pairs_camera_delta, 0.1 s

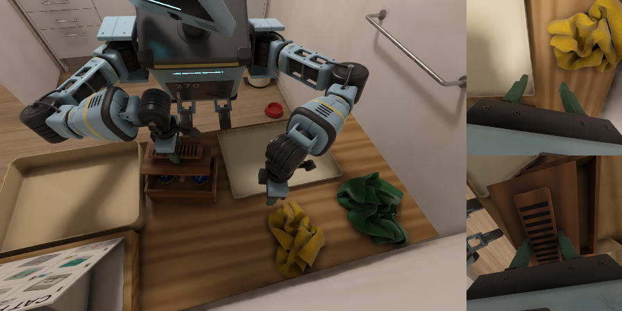R -182 -11 687, 1 48 88, -1 88 -48, 50. L 110 109 650, -4 54 84, -3 84 -54, 63. Base. Camera 1519, 4 -54 -84

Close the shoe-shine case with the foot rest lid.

R: position x=+10 y=+19 z=-10 rotation rx=+0.0 ry=+0.0 rz=+0.1 grip=-10 | L: position x=+0 y=+0 z=+0
